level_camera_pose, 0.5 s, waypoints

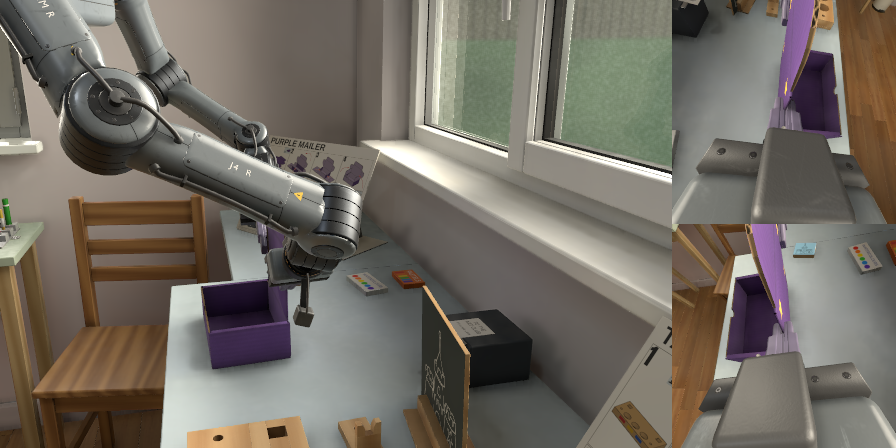R -86 381 946, -27 58 77, 94 1 33, 3. L -138 380 1130, 18 57 -80, -98 0 -21, 4. Base. Camera 525, 0 29 96, 100 1 0
R479595487473558577594501533003 L465595533518557420402500479004 B500500500

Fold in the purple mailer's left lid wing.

R479595487473558577595501532042 L465595532518557420402500478042
